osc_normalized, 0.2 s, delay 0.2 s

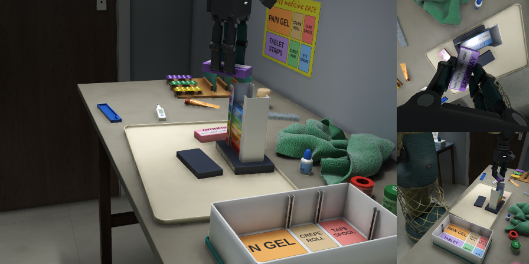R 748 112 208, 0 1 -100, -57 -82 0, 39. Camera 555 -831 419, 14 92 -36, 99 -13 5

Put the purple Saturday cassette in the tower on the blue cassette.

[0.079, -0.100, -0.022, 0.007, 0.002, -0.414, 0.36]
